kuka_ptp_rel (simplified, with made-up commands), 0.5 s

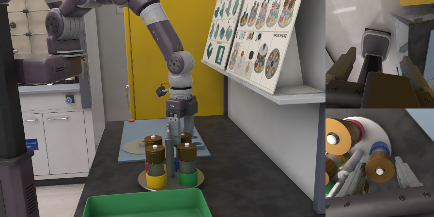R joints 106 53 28 66 0 33 3, -71 -636 118, 0 0 -100, 94 -34 0, 60. L joints -27 34 18 99 0 30 27, 413 4 232, 0 0 -100, 0 -100 0, 94. Torso joints 895. Base. Camera -1024 -873 442, 93 29 -23, 29 -96 -4

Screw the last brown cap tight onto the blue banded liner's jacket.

R: PTP_REL {A1 -0.11, A2 0.03, A3 0.00, A4 -0.02, A5 -0.34, A6 0.02, A7 -61.46}
